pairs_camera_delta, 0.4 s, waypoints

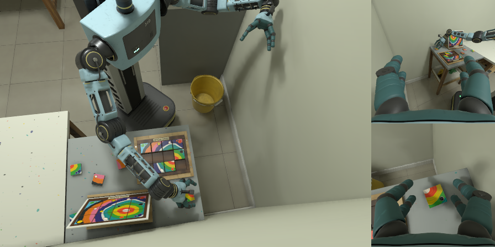R 22 324 1061, 55 34 76, -8 93 -35, 74, tips 19 -45 131, 19 45 131, -19 45 131, -19 -45 131. L 321 -368 1039, -32 94 -14, -94 -33 -3, 112, tips 19 66 131, 19 -66 131, -19 -66 131, -19 66 131. Base. Camera 1939, 6 -37 -93

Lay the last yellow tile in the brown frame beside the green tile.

R: position x=+2 y=+9 z=+5 rotation rx=-0.9 ry=+0.1 rz=+0.8 thumb thumb_x=+0 thumb_y=+0 thumb_z=+0 index index_x=+0 index_y=+0 index_z=+0 middle middle_x=+0 middle_y=+0 middle_z=+0 ring ring_x=+0 ring_y=+0 ring_z=+0 | L: position x=+0 y=+0 z=+0 rotation rx=-0.1 ry=+0.1 rz=+0.0 | base forward=+0 left=+0 turn_left=+0.0
